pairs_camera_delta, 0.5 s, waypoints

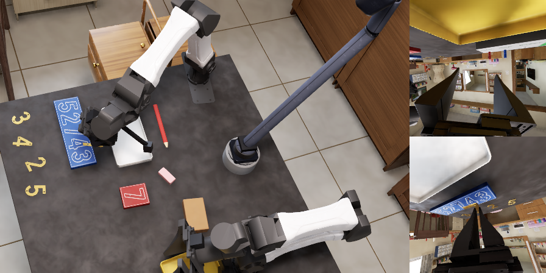R -288 18 1430, -73 33 60, -2 86 -51, 7. L -87 310 1276, -96 22 19, 3 71 -70, 75. Camera 1339, 18 -50 -85

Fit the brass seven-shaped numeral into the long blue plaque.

R: position x=-52 y=-42 z=+36 rotation rx=+0.4 ry=+0.2 rz=-1.0 grip=-7
